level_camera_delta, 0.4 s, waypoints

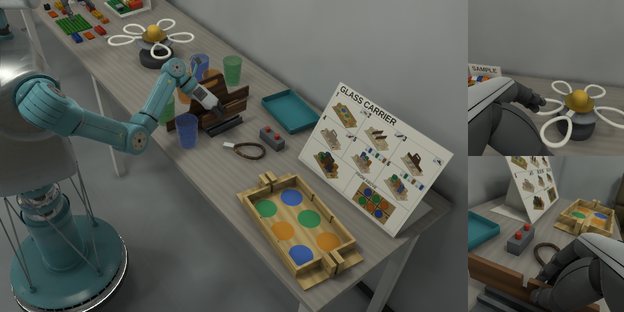R -42 997 1245, 40 87 29, 60 0 -80, 3, tips 15 38 124, 21 56 125, 4 56 125. L -575 813 1619, 61 74 -26, -39 0 -92, 96, tips 15 12 123, 21 -106 124, 4 -106 125. Base. Camera 1086, 1 70 72, 100 -1 0

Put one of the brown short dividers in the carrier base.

R535448431500503500497t501512496i499491497m501496498 L500500500 B500500500
